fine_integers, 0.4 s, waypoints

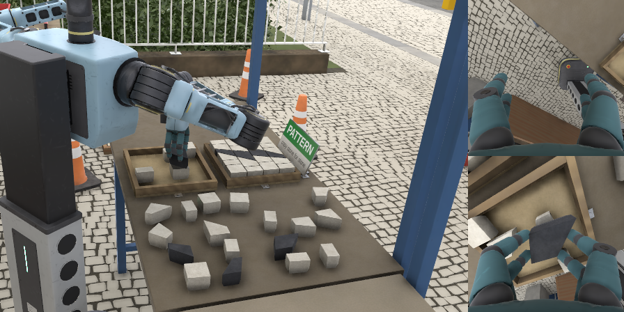R 340 -69 937, 0 -1 -100, -87 -49 0, 52, tips 19 -30 130, 19 38 131, -19 25 130, -19 -31 131. L 352 405 1090, 0 0 -100, 0 -100 0, 112, tips 19 66 131, 19 -66 131, -19 -66 131, -19 66 131. Base. Camera -761 -1058 1646, 74 52 -44, 60 -80 7
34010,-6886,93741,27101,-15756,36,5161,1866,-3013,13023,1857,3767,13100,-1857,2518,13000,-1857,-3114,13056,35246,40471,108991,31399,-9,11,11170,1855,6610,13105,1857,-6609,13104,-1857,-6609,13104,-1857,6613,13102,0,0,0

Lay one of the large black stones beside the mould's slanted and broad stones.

32360,-453,93792,27654,-14911,-19,3661,1867,-1547,12680,1857,1410,12647,-1857,806,12467,-1857,-1137,12542,35227,40572,108949,31376,-8,15,11170,1855,6610,13104,1857,-6609,13104,-1857,-6609,13104,-1857,6613,13102,6,-4,1
